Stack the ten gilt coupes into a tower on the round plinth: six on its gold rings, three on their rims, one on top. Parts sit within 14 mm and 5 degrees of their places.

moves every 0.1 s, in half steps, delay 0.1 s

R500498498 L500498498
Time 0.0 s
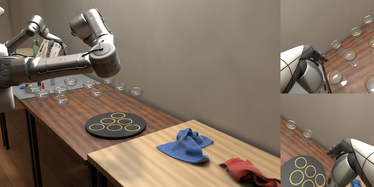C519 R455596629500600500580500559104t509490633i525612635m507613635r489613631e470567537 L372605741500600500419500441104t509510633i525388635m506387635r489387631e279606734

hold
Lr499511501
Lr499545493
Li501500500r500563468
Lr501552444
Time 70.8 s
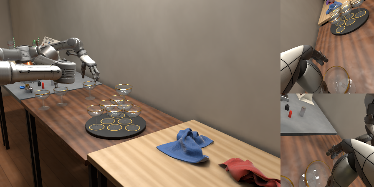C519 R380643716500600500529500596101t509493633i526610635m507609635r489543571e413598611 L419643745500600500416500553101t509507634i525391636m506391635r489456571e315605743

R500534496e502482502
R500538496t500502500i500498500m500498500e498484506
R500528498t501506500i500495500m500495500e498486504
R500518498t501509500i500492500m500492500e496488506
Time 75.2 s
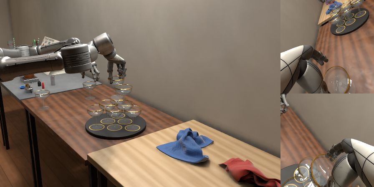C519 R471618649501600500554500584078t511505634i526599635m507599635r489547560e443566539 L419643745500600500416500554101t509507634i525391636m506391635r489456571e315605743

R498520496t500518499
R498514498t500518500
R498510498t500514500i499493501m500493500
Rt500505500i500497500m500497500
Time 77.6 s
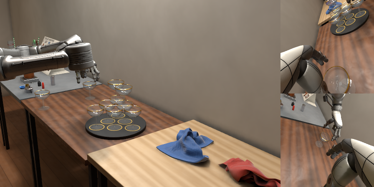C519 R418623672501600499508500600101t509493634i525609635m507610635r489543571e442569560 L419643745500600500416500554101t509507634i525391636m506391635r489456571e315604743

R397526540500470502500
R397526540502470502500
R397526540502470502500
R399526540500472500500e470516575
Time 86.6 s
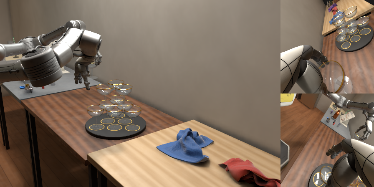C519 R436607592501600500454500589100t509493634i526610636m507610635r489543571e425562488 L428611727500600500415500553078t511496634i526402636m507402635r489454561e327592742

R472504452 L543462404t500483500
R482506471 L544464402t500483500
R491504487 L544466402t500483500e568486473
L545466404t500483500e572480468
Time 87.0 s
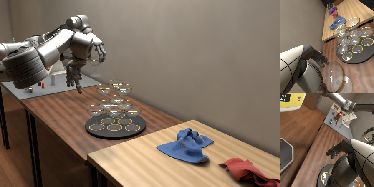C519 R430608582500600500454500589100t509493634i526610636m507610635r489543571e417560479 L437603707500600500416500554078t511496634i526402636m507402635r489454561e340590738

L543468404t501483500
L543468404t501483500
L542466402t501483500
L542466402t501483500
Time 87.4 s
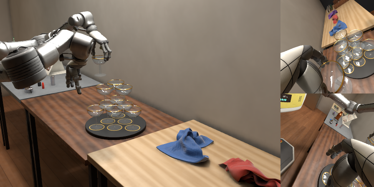C519 R430608582500600500453500589100t509493634i526610636m507610635r489543571e417560478 L446597687500600500416500554078t511496634i526402636m507402635r489454561e354586731

L542466402t501483500
L543466404t501483500
L543468404t501483500
L543470404t501483500
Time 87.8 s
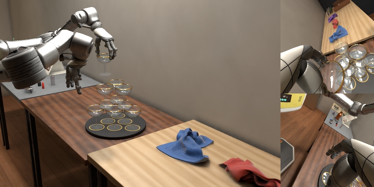C519 R430608582500600500453500589100t509493634i526610636m507610635r489543571e417560479 L456590667499600500416499554078t511496634i526402636m507402635r489454561e368581720

L544474402t501483500
L543480404t501483500
L541494408t501483500
L532510425t501483500
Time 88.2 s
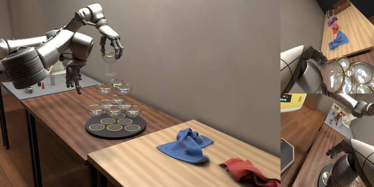C519 R430608582500600500453500589100t509493634i526610636m507610635r489543571e417560479 L465585647499600500416499554078t511496634i526402636m507402635r489454561e381575705

L520526452t501483500
L508526479t501483500
L500514496t501483500
Lt501483500
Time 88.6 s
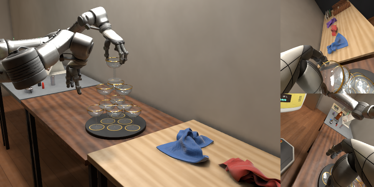C519 R430608582500600500453500589100t509493634i526610636m507610635r489543571e417560479 L471589635500600500416499554078t511496634i526402636m507402635r489454561e386577697

Lt501483500
Lt501483500
Lt501483500
Lt501483500
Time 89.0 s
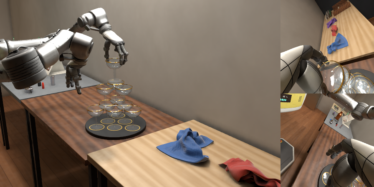C519 R430608582500600500453500589100t509493634i526610636m507610635r489543571e417560479 L471590635500600500416500554078t511496634i526402636m507402635r489454561e386577697

R496498504 L496498504t501483500
L494498504t501483500
Lt501483500
Lt501483500
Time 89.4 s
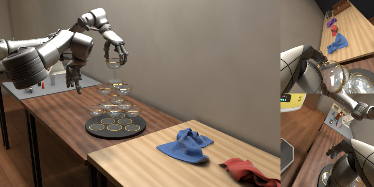C519 R430608582500600500453500589100t509493634i526610636m507610635r489543571e417560479 L470590635500600500416500554078t511496634i526402636m507402635r489454561e386577697

Lt501483500
Lt501483500
L496504502498500500500t501483500
L496516502496500500500t501483500e498508504
L496522504t501483500
L496520502t501483500
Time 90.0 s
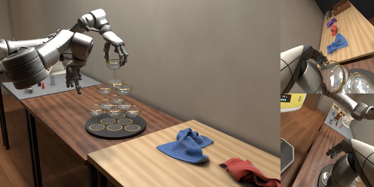C519 R430608582500600500453500589100t509493634i526610636m507610635r489543571e417560479 L470592635500600499416500554078t511496634i526402636m507402635r489454561e386578698

L496514500t501483500
L496510500t501485500m500508500
L498504500t500493500i499503500m500504500
L498502500t500501500i500499500m500499500
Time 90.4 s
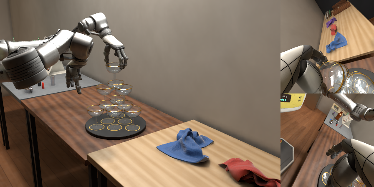C519 R430608582500600500453500589100t509493634i526610636m507610635r489543571e417560479 L470596636500600498416501554078t511496634i526402636m507402635r489454561e385581699

hold
L496500502i500499500m500499500
L496494502t500500501i500499500m500499500
L494488502t500501500i500498500m500498500
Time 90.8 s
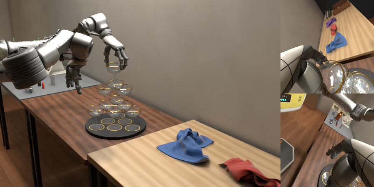C519 R430608582500600500453500589100t509493634i526610636m507610635r489543571e417560479 L470596635500600498416501554081t511498634i526400636m507401635r489454561e385581699

L494474502t499506500i500495500m500494500r500501502
L494458500t499508499i500491500m500491500r500502505
L480452496t499507500r500502507
L457458489502500500500r500501506
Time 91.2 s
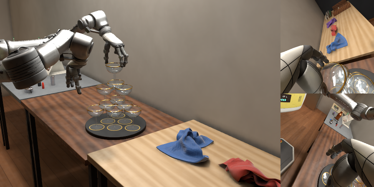C519 R430608582500600500453500589100t509493634i526610636m507610635r489543571e417560479 L470591636500600498416501554093t510503634i526393636m507394635r489455563e385578699

L430466483r500500505
L412470481502500500500i500501500
L404476478r500500502
L402480478
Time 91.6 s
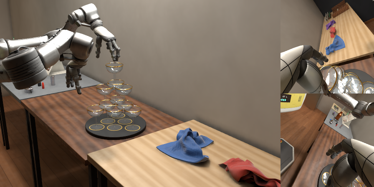C519 R430608582500600500453500589100t509493634i526610636m507610635r489543571e417560479 L458584633500600500415501553100t509507634i526391636m507391635r489456570e382575703

L404484476
L410486477
L424496482
L443504488
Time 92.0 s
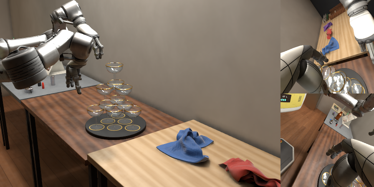C519 R430608582500600500453500589100t509493634i526610636m507610635r489543571e417560479 L439581628501600500415501553100t509507634i526391636m507391635r489456571e378574708

L467506493
L486502497
L496500500
hold
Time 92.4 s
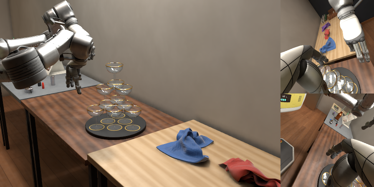C519 R430608582500600500453500589100t509493634i526610636m507610635r489543571e417560479 L431582626500600500415500553100t509507634i526391636m507391635r489456571e377574710

hold
hold
hold
hold
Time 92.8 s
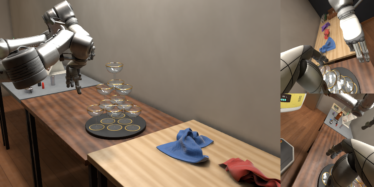C519 R430608582500600500453500589100t509493634i526610636m507610635r489543571e417560479 L431582626500600500416500554100t509507634i526391636m507391635r489456571e377574710

hold
hold
hold
hold
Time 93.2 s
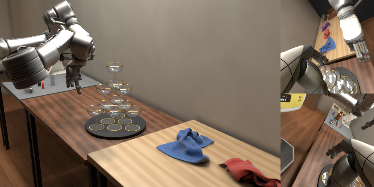C519 R430608582500600500453500589100t509493634i526610636m507610635r489543571e417560479 L431582626500600500416500554100t509507634i526391636m507391635r489456571e377574710

done
